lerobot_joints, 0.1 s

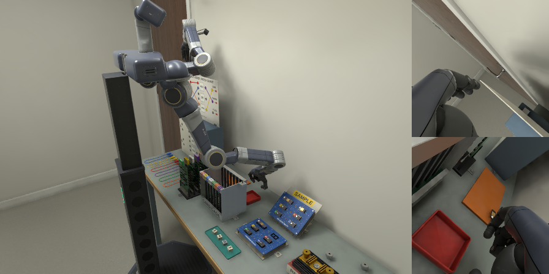R joints 37 30 -32 49 54 -86 -119, 463 -240 80, 10 4 -99, -14 99 3, 29, tips 16 16 107, 16 78 108, 6 44 74, -10 41 66, -21 39 59. L joints -33 104 47 98 -112 -92 -3, 392 382 645, 0 0 -100, -25 -97 0, 96, tips 15 12 123, 21 -106 124, 4 -106 125, -13 -107 122, -28 -104 102. Torso joints 774. Base. Camera -238 -1166 846, 38 84 -39, 90 -43 -5
{"right_j1.pos": 37.2, "right_j2.pos": 29.7, "right_j3.pos": -32.4, "right_j4.pos": 48.6, "right_j5.pos": 53.9, "right_j6.pos": -85.8, "right_j7.pos": -119.1, "right_grip.pos": 30, "right_thumb_x.pos": 15.8, "right_thumb_y.pos": 16.5, "right_thumb_z.pos": 106.8, "right_index_x.pos": 16.2, "right_index_y.pos": 77.6, "right_index_z.pos": 107.8, "right_middle_x.pos": 6.4, "right_middle_y.pos": 43.9, "right_middle_z.pos": 73.8, "right_ring_x.pos": -9.8, "right_ring_y.pos": 40.7, "right_ring_z.pos": 66.1, "right_little_x.pos": -21.0, "right_little_y.pos": 39.4, "right_little_z.pos": 59.3, "left_j1.pos": -32.8, "left_j2.pos": 103.5, "left_j3.pos": 46.6, "left_j4.pos": 98.2, "left_j5.pos": -112.3, "left_j6.pos": -91.8, "left_j7.pos": -3.2, "left_grip.pos": 100, "left_thumb_x.pos": 15.1, "left_thumb_y.pos": 12.0, "left_thumb_z.pos": 123.1, "left_index_x.pos": 21.1, "left_index_y.pos": -105.7, "left_index_z.pos": 124.2, "left_middle_x.pos": 4.0, "left_middle_y.pos": -106.2, "left_middle_z.pos": 125.3, "left_ring_x.pos": -12.5, "left_ring_y.pos": -106.9, "left_ring_z.pos": 121.6, "left_little_x.pos": -28.1, "left_little_y.pos": -104.4, "left_little_z.pos": 102.2, "t1.pos": 774.3, "forward.pos": 0.0, "left.pos": 0.0, "turn_left.pos": 0.0}

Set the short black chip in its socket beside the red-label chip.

{"right_j1.pos": 30.9, "right_j2.pos": 28.8, "right_j3.pos": -33.0, "right_j4.pos": 48.9, "right_j5.pos": 55.8, "right_j6.pos": -80.7, "right_j7.pos": -115.4, "right_grip.pos": 31, "right_thumb_x.pos": 15.3, "right_thumb_y.pos": 16.6, "right_thumb_z.pos": 106.8, "right_index_x.pos": 16.2, "right_index_y.pos": 77.7, "right_index_z.pos": 107.8, "right_middle_x.pos": 6.4, "right_middle_y.pos": 43.9, "right_middle_z.pos": 73.9, "right_ring_x.pos": -9.9, "right_ring_y.pos": 40.9, "right_ring_z.pos": 65.5, "right_little_x.pos": -20.8, "right_little_y.pos": 39.3, "right_little_z.pos": 59.3, "left_j1.pos": -32.8, "left_j2.pos": 103.5, "left_j3.pos": 46.7, "left_j4.pos": 98.3, "left_j5.pos": -112.2, "left_j6.pos": -91.8, "left_j7.pos": -3.2, "left_grip.pos": 100, "left_thumb_x.pos": 15.1, "left_thumb_y.pos": 12.0, "left_thumb_z.pos": 123.1, "left_index_x.pos": 21.1, "left_index_y.pos": -105.7, "left_index_z.pos": 124.2, "left_middle_x.pos": 4.0, "left_middle_y.pos": -106.2, "left_middle_z.pos": 125.3, "left_ring_x.pos": -12.5, "left_ring_y.pos": -106.9, "left_ring_z.pos": 121.6, "left_little_x.pos": -28.1, "left_little_y.pos": -104.4, "left_little_z.pos": 102.2, "t1.pos": 774.3, "forward.pos": -0.2, "left.pos": 0.2, "turn_left.pos": 0.0}
